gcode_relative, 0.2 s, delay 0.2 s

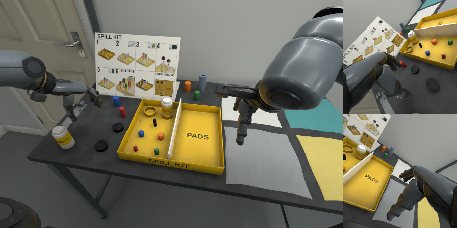R 465 -60 214, 0 0 -100, 100 0 0, 96, tips 17 -13 122, 29 106 123, 6 107 125, -18 107 121. L 444 433 142, 1 -1 -100, -94 35 -1, 74, tips 16 -2 124, 28 -92 125, 6 -92 125, -17 -93 121. Base. Head 17 43. Camera 129 24 522, 69 22 -69, 30 -95 0

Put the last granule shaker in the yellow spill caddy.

T2 G91 G1 X-21.2 Y25.5 Z-0.6 A0.1 B0.1 C-2.1 S74.2
